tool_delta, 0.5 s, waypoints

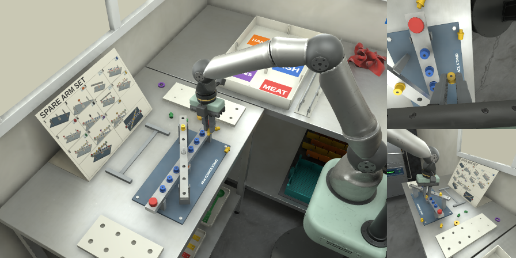R 59 943 887, 10 98 -16, 84 -17 -51, 13. Camera 1089, 0 73 68, 100 0 0

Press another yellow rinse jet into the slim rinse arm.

R399499491504556518487
